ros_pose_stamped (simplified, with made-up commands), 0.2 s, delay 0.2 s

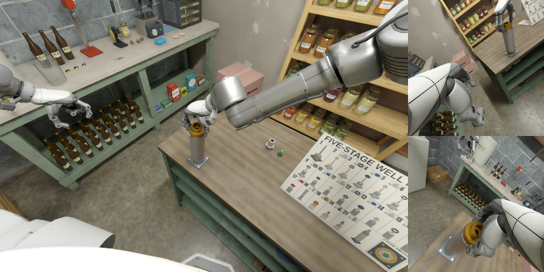R 551 182 215, 0 1 -100, 31 95 1, 56, tips 12 12 134, 26 84 136, 7 85 136, -11 43 71. L 434 600 252, -4 -6 -100, -86 50 0, 37, tips 13 -14 128, 16 -88 129, 7 -47 80, -11 -43 71. Base. Camera 128 27 707, 62 18 -76, 28 -96 0
right_pose: {position: {x: 0.5510, y: 0.1822, z: 0.2145}, orientation: {x: -0.158, y: -0.987, z: -0.004, w: 0.002}}
right_gripper: {position: 0.0559}
right_thumb: {thumb_x: 0.0123, thumb_y: 0.0123, thumb_z: 0.1339}
right_index: {index_x: 0.0257, index_y: 0.0838, index_z: 0.1356}
right_middle: {middle_x: 0.0074, middle_y: 0.0851, middle_z: 0.1359}
right_ring: {ring_x: -0.0105, ring_y: 0.0433, ring_z: 0.0710}
left_pose: {position: {x: 0.4335, y: 0.6003, z: 0.2522}, orientation: {x: 0.498, y: -0.866, z: 0.018, w: 0.033}}
left_gripper: {position: 0.0372}
left_thumb: {thumb_x: 0.0132, thumb_y: -0.0139, thumb_z: 0.1275}
left_index: {index_x: 0.0161, index_y: -0.0879, index_z: 0.1290}
left_middle: {middle_x: 0.0070, middle_y: -0.0468, middle_z: 0.0798}
left_ring: {ring_x: -0.0106, ring_y: -0.0433, ring_z: 0.0713}
base: {forward: 0.0000, left: 0.0000, turn_left: 0.000}

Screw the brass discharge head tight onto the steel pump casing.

right_pose: {position: {x: 0.5528, y: 0.1826, z: 0.2147}, orientation: {x: -0.335, y: -0.942, z: -0.002, w: 0.002}}
right_gripper: {position: 0.0391}
right_thumb: {thumb_x: 0.0132, thumb_y: 0.0283, thumb_z: 0.1324}
right_index: {index_x: 0.0250, index_y: 0.0774, index_z: 0.1347}
right_middle: {middle_x: 0.0065, middle_y: 0.0775, middle_z: 0.1337}
right_ring: {ring_x: -0.0105, ring_y: 0.0433, ring_z: 0.0680}
left_pose: {position: {x: 0.4341, y: 0.5999, z: 0.2522}, orientation: {x: 0.498, y: -0.866, z: 0.017, w: 0.033}}
left_thumb: {thumb_x: 0.0131, thumb_y: -0.0138, thumb_z: 0.1275}
left_middle: {middle_x: 0.0070, middle_y: -0.0466, middle_z: 0.0797}
left_ring: {ring_x: -0.0106, ring_y: -0.0436, ring_z: 0.0705}
base: {forward: 0.0001, left: 0.0000, turn_left: 0.000}
